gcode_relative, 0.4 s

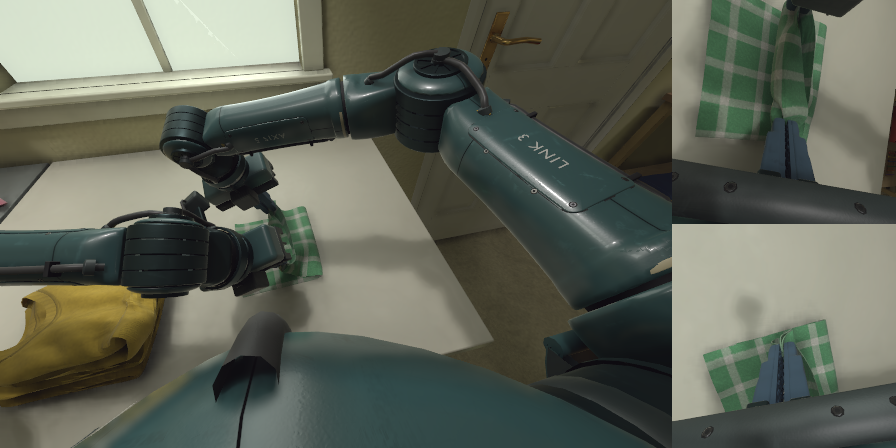R 501 26 858, 26 -31 -91, 4 -94 33, 3. L 362 20 863, 45 -36 -82, -2 -92 39, 2. Base. Head -14 48. Camera 105 -19 1224, 64 -16 -75, -24 -97 0

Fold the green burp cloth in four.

T1 G91 G1 X-1.7 Y22.0 Z-24.7 A-3.4 B-1.3 C-0.1 S0.7
T2 G91 G1 X-1.2 Y22.8 Z-26.9 A-4.3 B-0.8 C-1.2 S0.0
